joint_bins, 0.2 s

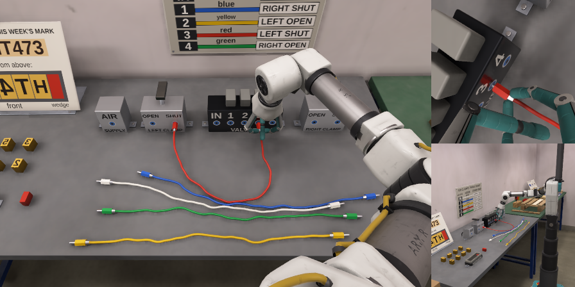R joints 46 57 -49 81 -122 69 26, 640 -394 908, 37 -5 -93, -92 12 -37, 44, tips 0 53 154, 9 13 201, -8 13 201. Torso joints 468. Base. Camera 41 -193 1594, 62 -7 -78, -13 -99 -2

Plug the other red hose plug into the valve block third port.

131 125 128 122 128 128 125 39 128 128 128 128 128 128 128 128 128 128 128 128 128
